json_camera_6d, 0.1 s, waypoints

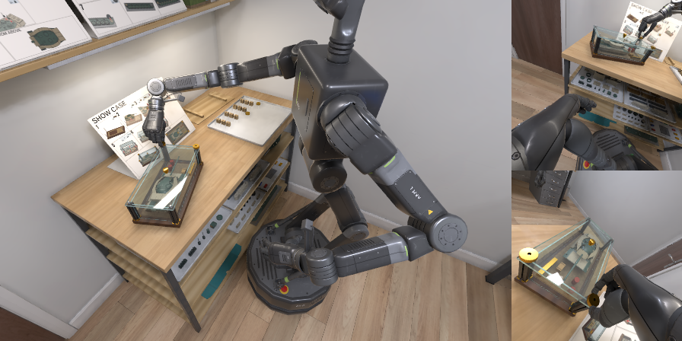R -401 -118 1085, -3 74 67, -9 67 -74, 11, tips 10 28 124, 19 62 126, 7 45 69, -10 41 62, -22 41 55. L 85 230 838, 13 -5 99, 98 -15 -14, 96, tips 15 12 123, 21 -106 124, 4 -106 125, -13 -107 122, -28 -104 102. Base. Camera 804, 1 -71 -70
{"right": {"position": [-0.401, -0.118, 1.085], "rotation": [0.996, 0.082, -0.048, -0.090, 0.667, -0.740], "gripper": 0.011, "thumb": [0.010, 0.028, 0.124], "index": [0.019, 0.062, 0.126], "middle": [0.007, 0.045, 0.069], "ring": [-0.010, 0.041, 0.062], "little": [-0.022, 0.041, 0.055]}, "left": {"position": [0.085, 0.230, 0.838], "rotation": [-0.157, -0.987, -0.028, 0.979, -0.152, -0.138], "gripper": 0.096, "thumb": [0.015, 0.012, 0.123], "index": [0.021, -0.106, 0.124], "middle": [0.004, -0.106, 0.125], "ring": [-0.013, -0.107, 0.122], "little": [-0.028, -0.104, 0.102]}, "base": [0.000, 0.000, 0.000]}

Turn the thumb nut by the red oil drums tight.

{"right": {"position": [-0.401, -0.118, 1.086], "rotation": [0.995, 0.082, -0.048, -0.091, 0.667, -0.740], "gripper": 0.000, "thumb": [0.015, 0.026, 0.124], "index": [0.015, 0.064, 0.126], "middle": [0.007, 0.045, 0.069], "ring": [-0.010, 0.041, 0.062], "little": [-0.021, 0.041, 0.055]}, "left": {"position": [0.085, 0.230, 0.838], "rotation": [-0.154, -0.988, -0.025, 0.979, -0.150, -0.136], "gripper": 0.096, "thumb": [0.015, 0.012, 0.123], "index": [0.021, -0.106, 0.124], "middle": [0.004, -0.106, 0.125], "ring": [-0.013, -0.107, 0.122], "little": [-0.028, -0.104, 0.102]}, "base": [0.000, 0.000, 0.000]}
